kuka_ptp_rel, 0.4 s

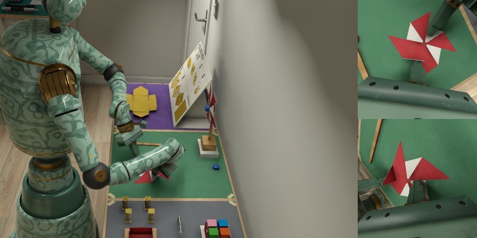R joints 24 33 -23 94 105 -114 19, 410 -211 17, -15 49 -86, 64 -62 -46, 0. L joints 57 6 -94 101 52 -84 77, 354 -120 30, 31 -36 -88, -74 -68 2, 0. Torso joints 338. Base. Camera 84 -1557 1162, 24 81 -54, 97 -24 8

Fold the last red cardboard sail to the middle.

L: PTP_REL {A1 -0.09, A2 -4.00, A3 0.41, A4 -8.71, A5 -0.61, A6 4.98, A7 -4.61}
